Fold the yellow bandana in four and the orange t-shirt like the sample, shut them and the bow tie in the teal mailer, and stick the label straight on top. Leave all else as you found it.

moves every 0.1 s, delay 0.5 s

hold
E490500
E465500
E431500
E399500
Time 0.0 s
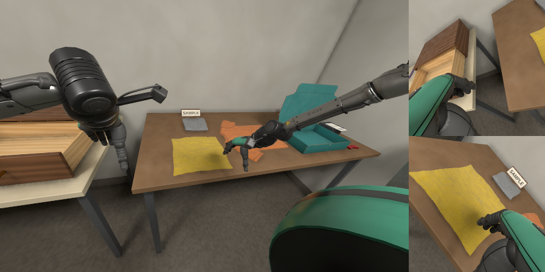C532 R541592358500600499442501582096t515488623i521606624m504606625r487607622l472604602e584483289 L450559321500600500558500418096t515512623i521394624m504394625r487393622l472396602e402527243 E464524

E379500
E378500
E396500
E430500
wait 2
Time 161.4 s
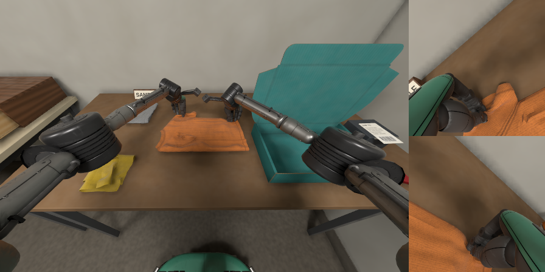C545 R531607388513599497522500598000t514547623i522548625m506548626r487547622l472549609e567555294 L472607401500600499499500400000t518460626i522447626m508450627r487453622l472451609e440548299 E500535

R501498500 L501496500501500500500
R500496500501500500500 L500492499502500500500
R500494499502500500500 L499490498
R500493499502500500500m499490494 L500489497502500501500
R501494499502500500500 L501489497502500500500
R500493499502500500500 L501490497502500500500
R500494498502500500500 L500490497502500500500
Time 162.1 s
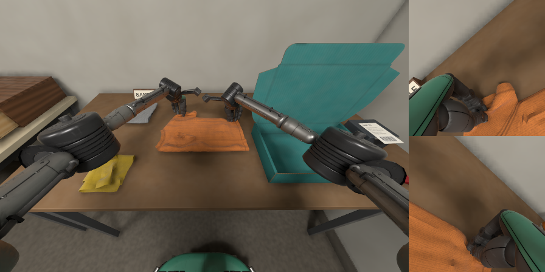C545 R531607388513599497522500598000t514547623i522549625m506548626r487547622l472549609e568555294 L472606401500600500499500400000t518460626i523447626m508450627r487453622l472451609e439548298 E500535

R500494498503500500500 L500489496503500500500
R501495497504500499500 L500488494504500500500
R500495496504500499500t501496501i499501500m498503499r500503500l500502501 L500488492504500500500
R500495496505500500500l500504500 L500488489505500500500
R500495495505500500500 L500488488505500500500
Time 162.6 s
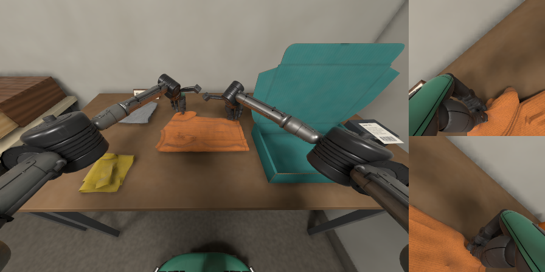C545 R531604388513599500522497598000t514548623i522549625m506548626r487547622l472549609e570555293 L472601400500600503499503400000t518460626i523447626m508450627r487453622l472451609e433547298 E500535

R500495494505500499500t503516493i498488495m500496497l500502500 L500489487505500500500
R500495494505500499500t502514494i498490496m500496498 L501490486505500500500
R501497494505500500500t502505498i499494498m500498500 L500493485505500500500e481499493
R500498494505500500500t501497500i499498499m500500501 L500496485505500500500e482499493
R500498494505500499500t501497500i500498499 L500498485505500500500
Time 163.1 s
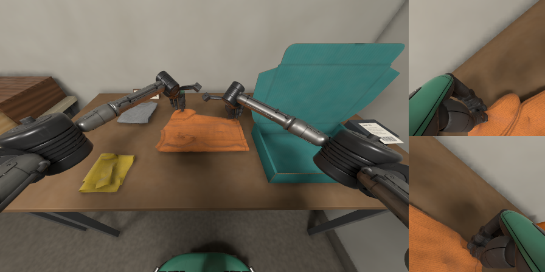C545 R531601386513599507522490597000t514546623i522552626m504550625r487549622l472551609e574555292 L472595397500599510499510401000t518460626i523447626m508450627r487453622l472451609e424547296 E500535

R500498494505500499500t500497500i500499500m500501500 L500499484505500500500
R501499494505500499500t500499500i500498500 L500500483505500500500
R501500493505500499500 L500500483505500500500
R500500493505500499500 L501500483505501500500
R500500494505500500500 L500501483504500500500
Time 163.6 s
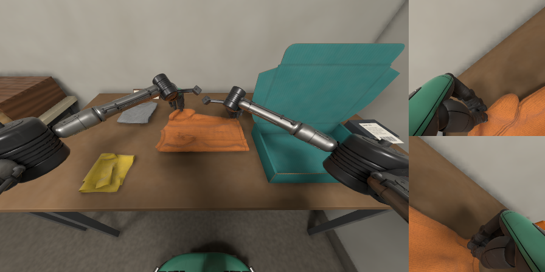C545 R532599384514598516522481596000t514547623i522552626m503550625r487550622l472553609e579557290 L472591390500598520499520402000t518460626i523447626m508449627r487453622l472451609e414547293 E500535

R500500494505500500500 L500501483504500500500
R500500494505499499500 L500500484505500500500
R501499494505500499500i500499500 L500500484505500500500
R500499494505500500500 L500500485505500500500
R500500495505500500500t500499500m499501501e505500497 L500502486504500500500t501464483
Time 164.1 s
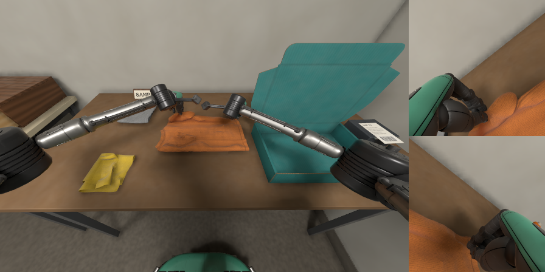C545 R532599381516596525521472594000t514546622i523552626m503550625r487550622l472553609e582559287 L472590382500596529499529404000t518460626i523447626m508449627r487453622l472451609e406549288 E500535

R500502495504499499500 L500503487504500500500
R500502495504500499500 L500504488504500500500
R500502495504500500500 L500506489504500500500e494502494
R500502495504500500500 L500507490504500500500
R500502496504500499500 L500507490504501500500
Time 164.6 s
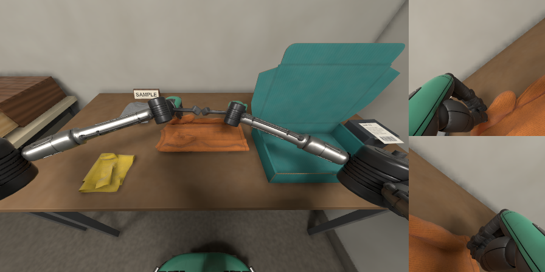C545 R532598378516593533521464591000t514546622i523551626m503550625r487550622l472553609e586560285 L472590374500593537499537407000t518460626i523447626m509449627r487453622l472451609e401552284 E500535

R500503496503500499500 L501508490503501500500
R500503496503500500500m501500499 L500507492503500500500
R500503496503500500500 L500507493
R500502497 L500507493502500500500
R500501497502499500500m500499500 L500506494502500500500
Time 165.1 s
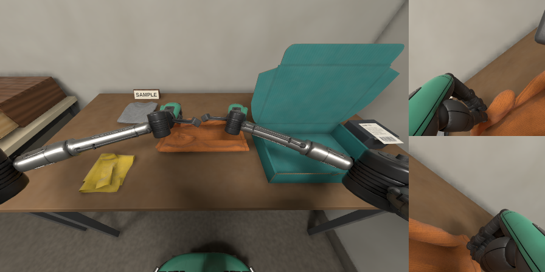C545 R532600376517590540520457588000t513544622i523551626m502551626r487550622l472553609e588561283 L472593369500590544499544410000t518460626i523447627m509449627r487453622l472451609e398554281 E500535

R500501498502499500500 L500505495502500500500
R500501498 L500503497
L500501499501500500500
hold
R500500500
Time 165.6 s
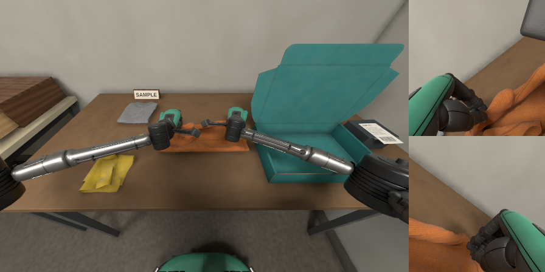C545 R532601375518588545520452586000t513544622i523551626m503551625r487550622l472553609e588563282 L472597365500588548499548412000t518460626i523447627m509449627r487453622l472451609e396557278 E500535

hold
R500498501499500500500t500498500i501503501m500501500r500502500l500502500 L500500499
R500495502497500500500t500487501i500512502m500509501r500512501l499510501 L500500498
R499491503494499501500t500474502i501522503m500520501r500523501l499520501 L500500497
R498488504491499502500t500472501i500525500m500523500r500525500l500520501 L500501497501500500500
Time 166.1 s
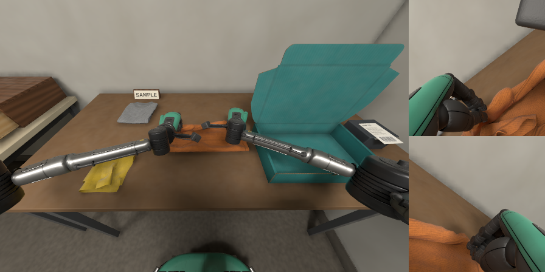C545 R532601374517587547519451585000t513544622i523551626m503551626r487550622l472553609e589563281 L472598364500587550499550413000t518460626i523447627m509449627r487453622l472451609e396558277 E500535

R498487506490498502500t501481500i500520500m501517499r500516499l500514500 L500501497
R498490507489498502500i499513498m501510499r500508499l501509499 L500502496501500500500
R499493509488498502500i499505498l501506499 L500501496
R499497509487499502500t501500500i499501498 L499501496501500500500
R499498511487499502500 L499501496
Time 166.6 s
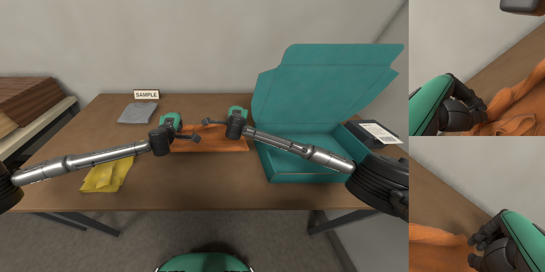C545 R532599375516590542519456588020t513528624i523562628m503564627r487566623l471566610e589562282 L472598363500587550499550413000t518460626i523447627m509449627r487453622l472451609e396558277 E500535

R499499511487499501500e486489512 L500502495501500500500
R499498512488498501500t501501501i499499500e486488512 L500501496
R500499511488498501500 L500501496501500500500
R500499510490499502500 L500500497
R500499509492500501500 L501501497501500500500
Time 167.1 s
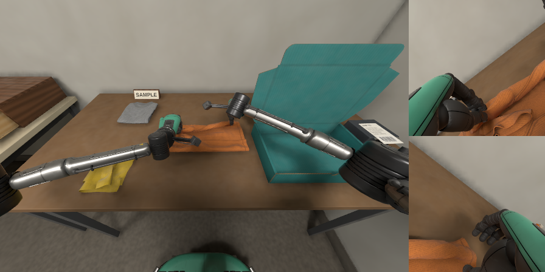C545 R531596378512597522518476595048t514515623i522579626m504578626r487578622l472580610e586558286 L472599361500586551499551414000t518460626i523447627m509449627r487453622l472451609e395559276 E500535

R500500507495500501500 L500500498
hold
R500500500499500500500
hold
hold
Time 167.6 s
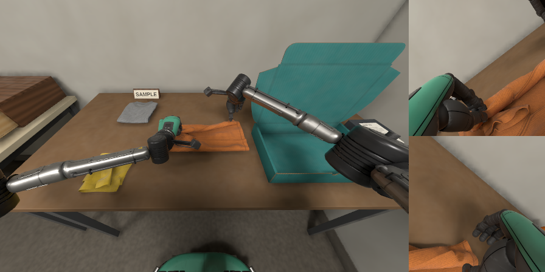C545 R531596383509600502516496599047t515516624i521578626m504578626r487578622l473580610e578553291 L472599359500585552499552415000t518460626i523447627m509449627r487453622l472451609e395559275 E500535

hold
R501502500t500503500i500496500m500496500r500496500l500498500
R501506501500500501500t500509500i500494500m500490500r500490500l500493500
R501509501499501502500t500511500i500494500m500494500r500494500l500490500
R501511501t500504500i500493500m500494500r500494499l500496500
R501511500499501502500t500504500m500496500r500496499l500496500
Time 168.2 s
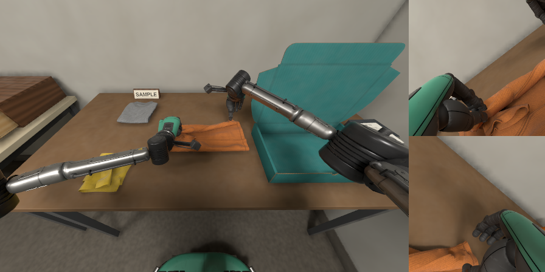C545 R530596384509600498516500599047t515516624i521578626m504578626r487578622l473580610e575551293 L472600359500585553499553415000t518460626i523447627m509449627r487453622l472451609e394559275 E500535

R501511500499501502500t500505499i500495499m500496499
R501510501t500501500i500498500
R501508501499501501500t500501500
R500504500
Rm500501500
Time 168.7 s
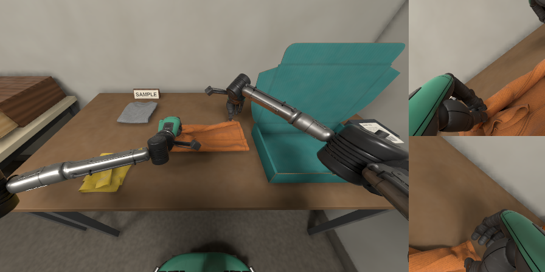C545 R531600385507600497517502599030t515525625i521569626m504569626r487570622l472572610e574553293 L472600359500585553499553415000t518460626i523447627m509449627r487453622l472451609e394559275 E500535

hold
hold
hold
R500501500
R500502500
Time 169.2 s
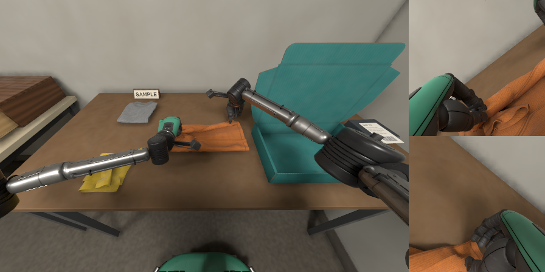C545 R531604385505600496518504598024t515527624i521567626m504566625r487567621l472570610e574554292 L472600359500585553499553415000t518460626i523447627m509449627r487453622l472451609e394559275 E500535

R500503499
R500502499
R501503500
R501503500
R500503500
R500502499
R500503499
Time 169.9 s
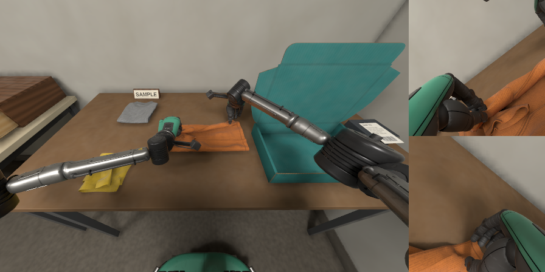C545 R531605385505600496518503598025t515527624i521567626m504567625r487567621l472570610e574555292 L472600359500585553499553415000t518460626i523447627m509449627r487453622l472451609e394559275 E500535

hold
R500503500
R500503500
R500504500
hold
